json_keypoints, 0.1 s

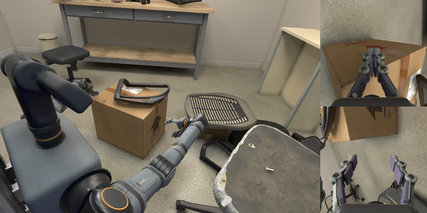R 626 111 453, -4 74 -67, 9 -66 -74, 70. L 497 805 390, 51 40 -76, 74 25 62, 0. Camera 13 -425 1166, 57 59 -57, 74 -67 5
{"right": {"points": [631.0, 22.1, 532.8, 622.5, 141.2, 486.1, 630.5, 81.4, 419.2]}, "left": {"points": [436.1, 757.4, 481.1, 504.5, 807.8, 395.8, 489.7, 802.7, 383.3]}}

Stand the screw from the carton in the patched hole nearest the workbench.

{"right": {"points": [631.1, 22.3, 532.8, 622.6, 141.3, 486.1, 630.6, 81.6, 419.1]}, "left": {"points": [436.4, 754.5, 482.1, 504.7, 805.0, 396.7, 489.9, 799.9, 384.3]}}
